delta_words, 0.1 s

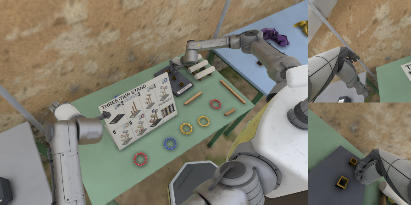R 179 1001 947, 0 100 0, -63 0 78, 0, tips 18 44 132, 25 54 133, 6 55 132, -11 56 131. L -300 661 364, -29 93 24, 71 37 -60, 104, tips 9 10 133, 25 -112 135, 6 -113 135, -11 -113 131. Base. Camera 1038, 3 83 56, 100 -4 0

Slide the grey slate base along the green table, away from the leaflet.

R down 1 away 2t500499503i500501501m501501503r500500500 L right 0 tipaway 0 B500500500
